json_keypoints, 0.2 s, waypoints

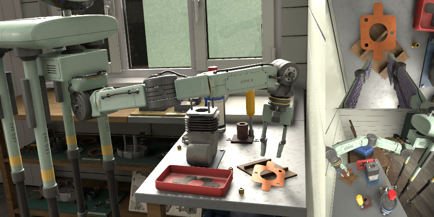R 783 241 70, -12 -9 -99, -92 -37 15, 34. Base. Camera 1313 -813 536, -65 71 -26, 75 66 -8
{"arm": {"points": [797.9, 252.0, 188.4, 808.5, 251.0, 65.8, 758.5, 231.1, 73.7]}, "base": [0.0, 0.0, 0.000]}

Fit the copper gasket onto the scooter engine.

{"arm": {"points": [797.8, 252.8, 165.1, 809.1, 251.1, 42.5, 759.0, 231.2, 50.3]}, "base": [-0.1, 0.0, 0.000]}
